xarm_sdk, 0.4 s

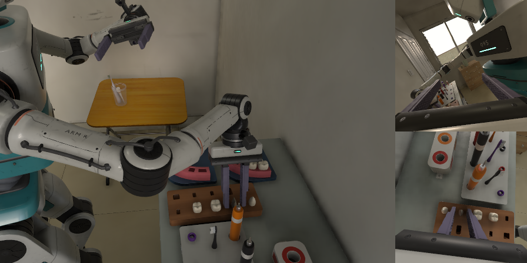R 539 -348 41, -8 -32 -94, -97 24 0, 34. L 355 66 330, -44 -90 -7, -84 44 -31, 128. Base. Camera 223 -821 690, 32 73 -60, 92 -38 2
right.set_servo_cartesian([538.8, -347.6, 41.1, 179.7, -19.5, -103.8])
right.set_gripper_position(226)
left.set_servo_cartesian([354.6, 65.5, 330.3, -102.6, -71.3, 165.8])
left.set_gripper_position(850)
base.move(0.0, 0.0, 0.0)

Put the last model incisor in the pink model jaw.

right.set_servo_cartesian([538.7, -347.6, 41.3, 179.7, -19.5, -103.8])
right.set_gripper_position(1)
